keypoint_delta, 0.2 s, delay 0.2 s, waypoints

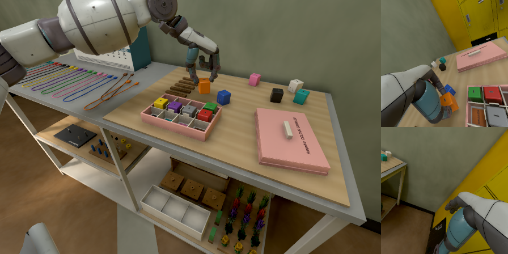R 704 130 -85, 0 100 0, 64 0 77, 119, tips 21 -14 152, 30 130 154, 6 130 155. L 50 256 595, 8 100 1, -99 8 -14, 19, tips 21 -29 153, 23 -83 155, 8 -54 80. Base. Head 40 39. Camera 378, 0 63 78, 100 0 0

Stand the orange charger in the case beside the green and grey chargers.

R500500500 L481488475518498500489500481t501487498i502512497m500499499 B500500500 E499500
